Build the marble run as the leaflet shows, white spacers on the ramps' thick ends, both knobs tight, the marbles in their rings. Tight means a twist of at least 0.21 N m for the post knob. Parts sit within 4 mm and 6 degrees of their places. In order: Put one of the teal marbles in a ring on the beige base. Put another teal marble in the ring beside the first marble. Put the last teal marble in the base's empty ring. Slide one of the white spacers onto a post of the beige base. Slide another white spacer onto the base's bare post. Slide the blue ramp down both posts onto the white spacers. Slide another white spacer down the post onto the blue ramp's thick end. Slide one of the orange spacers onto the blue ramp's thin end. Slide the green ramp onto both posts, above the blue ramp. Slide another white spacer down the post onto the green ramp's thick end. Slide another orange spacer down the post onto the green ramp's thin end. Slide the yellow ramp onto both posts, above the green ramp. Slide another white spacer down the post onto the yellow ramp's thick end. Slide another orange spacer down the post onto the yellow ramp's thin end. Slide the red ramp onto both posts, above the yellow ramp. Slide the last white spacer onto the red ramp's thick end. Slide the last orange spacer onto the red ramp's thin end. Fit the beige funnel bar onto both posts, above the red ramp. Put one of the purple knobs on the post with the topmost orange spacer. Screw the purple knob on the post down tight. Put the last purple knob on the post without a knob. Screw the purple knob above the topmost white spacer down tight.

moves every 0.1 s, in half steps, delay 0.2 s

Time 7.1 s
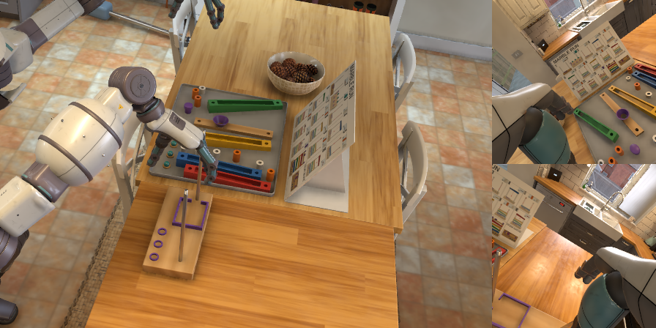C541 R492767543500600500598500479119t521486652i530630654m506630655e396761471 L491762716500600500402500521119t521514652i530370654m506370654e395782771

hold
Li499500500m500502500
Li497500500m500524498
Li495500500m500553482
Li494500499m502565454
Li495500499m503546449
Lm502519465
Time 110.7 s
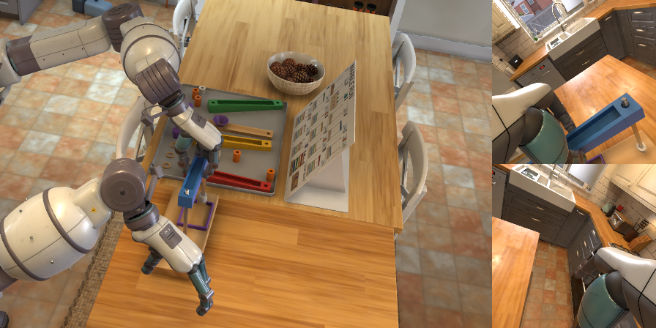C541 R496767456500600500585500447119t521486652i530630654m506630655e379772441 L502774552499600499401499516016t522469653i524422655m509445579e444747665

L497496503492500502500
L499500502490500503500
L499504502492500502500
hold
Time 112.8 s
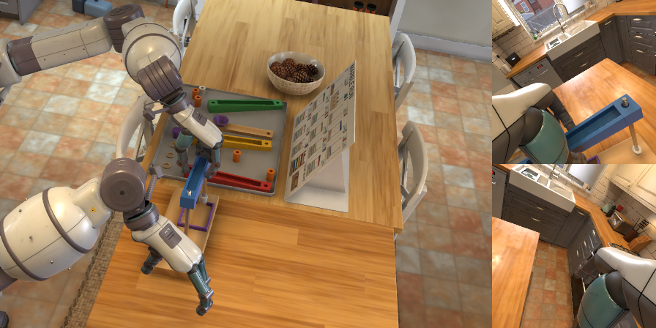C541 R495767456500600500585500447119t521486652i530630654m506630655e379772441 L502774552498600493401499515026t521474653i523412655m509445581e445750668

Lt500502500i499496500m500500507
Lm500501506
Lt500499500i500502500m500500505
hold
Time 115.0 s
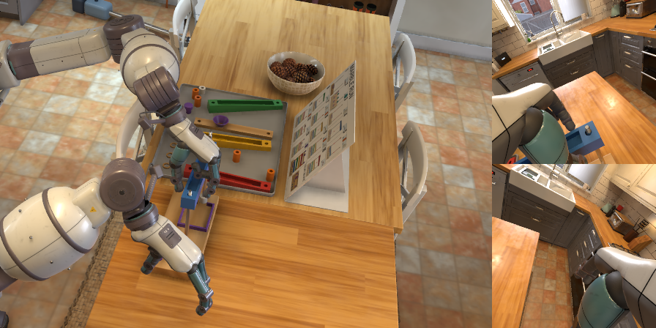C541 R495767456500600500585500447119t521486652i530630654m506630655e379772441 L500772533496598479401500517028t522476653i522408655m509445593e446751656

hold
Lt500496500i500503500
Lt500495500i501504500
Lt500495500i501504500
Lt500496500i501504500
Lt500501500i500504500
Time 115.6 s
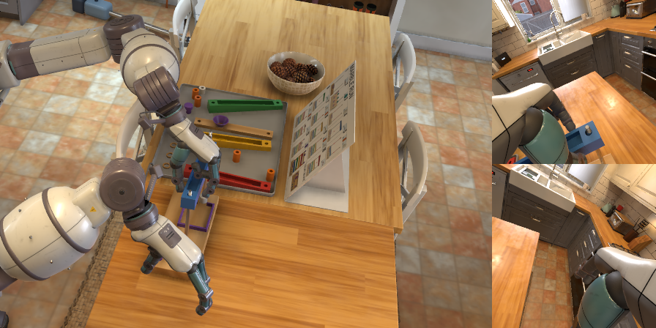C541 R495767456500600500585500447119t521486652i530630654m506630655e379772441 L500772533496598479401500517022t522471653i523412655m509445593e446752656

Li500504500
Li500504500
Li500504500
Li500504500
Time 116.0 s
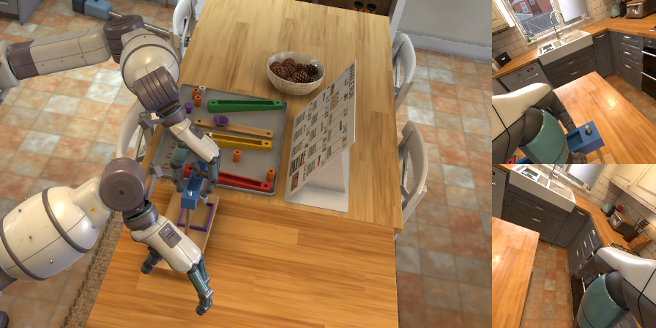C541 R495767456500600500585500447119t521486652i530630654m506630655e379772441 L500772533496598479401500517021t522472653i523417655m509445593e446752656

Li501504500
Lt500495499i500504499
Lt501482496i502515495m500500497
Lt502471492i504526490m500501496
Lt503469491i505529489m500501496
Lt503469491i505530489m500500496
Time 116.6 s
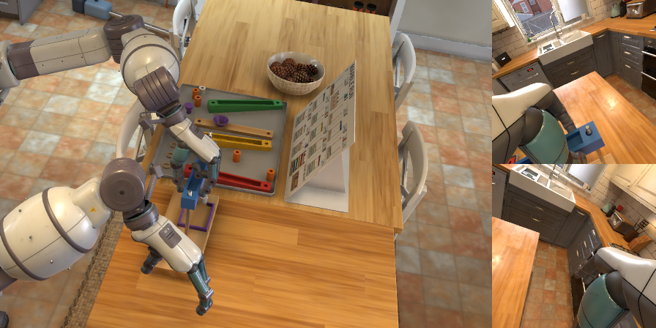C541 R495767456500600500585500447119t521486652i530630654m506630655e379772441 L500772533496598479401500517016t522470653i523421654m509445591e446752656

Lm500500496
Lm500500496
Lt503469490m500500496
hold
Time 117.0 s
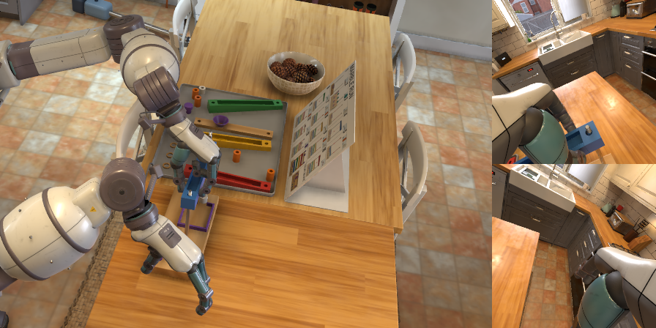C541 R495767456500600500585500447119t521486652i530630654m506630655e379772441 L500772533496598479401500517015t521469653i523421654m509446586e446752656

L500502500m500500496
L500506500
L500512500
L500516500m500499498
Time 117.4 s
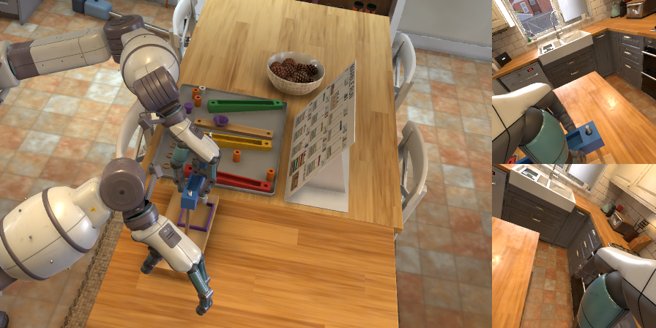C541 R495767456500600500585500447119t521486652i530630654m506630655e379772441 L500772533496598479401500517015t522469653i523421654m509446581e446752657

L501520498
L501526498e501504504
L501530498
L501534498
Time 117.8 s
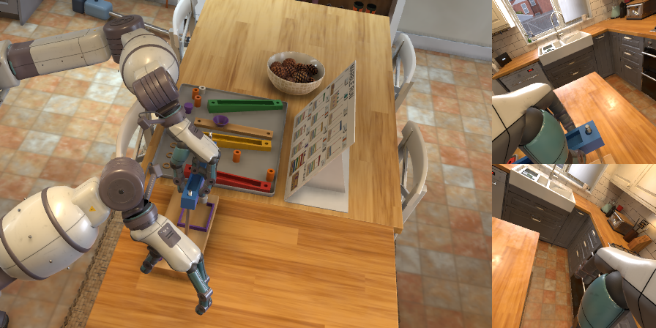C541 R495767456500600500585500447119t521486652i530630654m506630655e379772441 L500772533497598479401500517015t522468653i523421654m509445579e446752657

L504502499
hold
L501502498500500500500
hold
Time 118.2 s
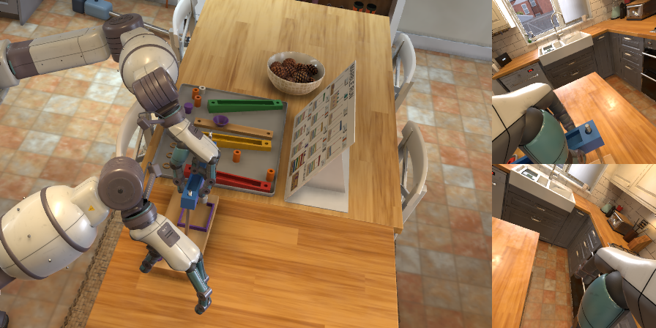C541 R495767456500600500585500447119t521486652i530630654m506630655e379772441 L500772533496598479401500517015t522468653i523421655m509445579e446751657

L500504500
hold
hold
hold
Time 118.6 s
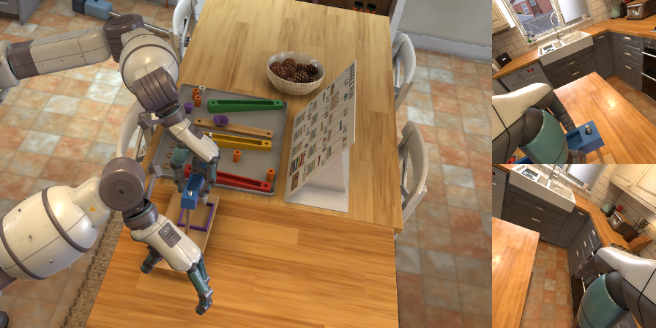C541 R495767456500600500585500447119t521486652i530630654m506630655e379772441 L500772533497598479401500517015t522468653i523421655m509445579e446751657

hold
hold
L501508498502502501500
L501514498
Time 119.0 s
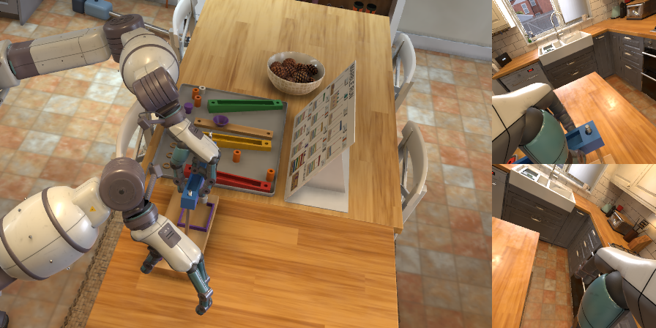C541 R495767456500600500585500447119t521486652i530630654m506630655e379772441 L500772533497598479401500517015t522468653i523421655m509445579e446751657

L502518499
L502522499
L501528498
L501532498
